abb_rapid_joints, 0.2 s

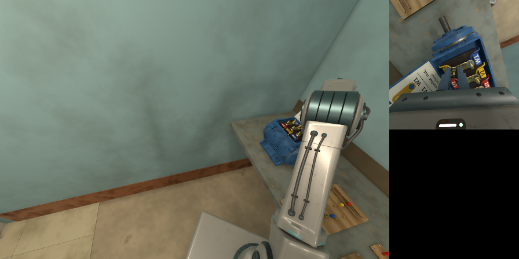R joints -3 47 -28 70 21 69 139, 671 -131 206, 0 0 -100, -27 96 0, 14. Torso joints 546. Base. Camera -3 181 750, 64 26 -73, 38 -92 0
MoveAbsJ [-3.1,46.5,-27.7,69.9,21.2,68.7,139.3], vmax, fine, tool0;
g_MoveTo 14.0;
Set_torso [546.1];
Set_base [0.0,0.0,0.0];

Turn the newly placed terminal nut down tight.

MoveAbsJ [-4.0,46.9,-29.5,69.9,22.4,68.8,146.2], vmax, fine, tool0;
g_MoveTo 0.0;
